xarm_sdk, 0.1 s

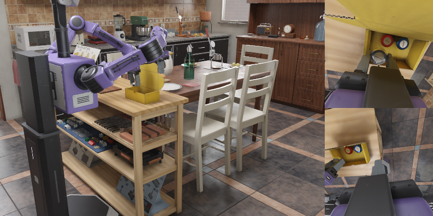R 533 -187 211, 14 7 -99, 1 -100 -7, 0. L 526 49 101, 19 1 -98, 1 -100 -1, 48. Base. Camera -639 -1480 571, 64 70 -32, 74 -68 -1
right.set_servo_cartesian([533.5, -187.3, 211.3, -175.9, -8.1, -0.1])
right.set_gripper_position(0)
left.set_servo_cartesian([526.0, 49.2, 100.8, -179.5, -10.7, 0.3])
left.set_gripper_position(431)
base.move(0.0, 0.0, 0.0)

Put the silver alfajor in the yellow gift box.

right.set_servo_cartesian([533.5, -187.3, 211.2, -175.9, -8.1, -0.1])
right.set_gripper_position(2)
left.set_servo_cartesian([515.1, -13.9, 97.8, -179.8, -10.9, 0.2])
left.set_gripper_position(405)
